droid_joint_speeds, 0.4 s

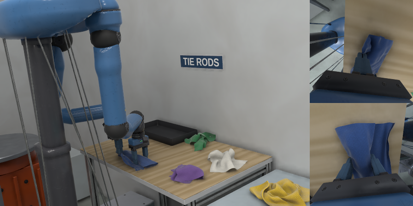R joints -42 -6 94 0 -88 -48, 316 -7 874, 0 0 -100, -100 1 0, 52. L joints -30 -22 115 0 -92 -61, 268 109 914, 0 0 -100, 100 -2 0, 2. Torso joints 845. Base. Camera -632 -1452 1544, 58 78 -22, 79 -61 -9

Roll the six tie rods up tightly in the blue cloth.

[-0.01, -0.01, 0.01, 0.00, 0.00, 0.01, 0.49, 0.00, 0.00, 0.00, 0.00, 0.00, 0.00, 0.96, 0.000, 0.000, 0.000, 0.000]
